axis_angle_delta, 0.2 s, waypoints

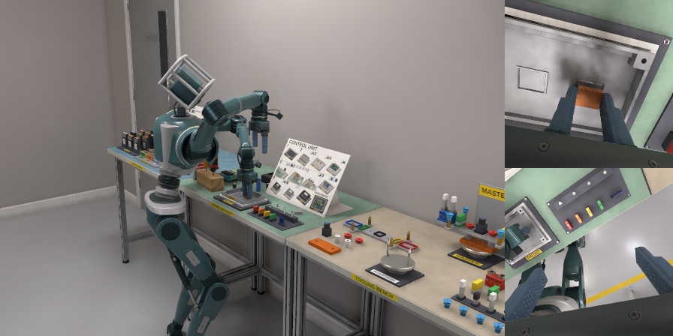R 301 -288 329, 0 0 -100, 0 -100 0, 110. L 318 -62 38, 0 0 -100, 31 -95 0, 29. Base. Camera -421 -2356 880, 30 91 -28, 95 -32 0

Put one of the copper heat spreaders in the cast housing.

left position: 0.0 0.1 -0.1; rotation: -0.17 -0.25 0.95 0.3; gripper: 2.0
base: 0.0 0.0 0.0
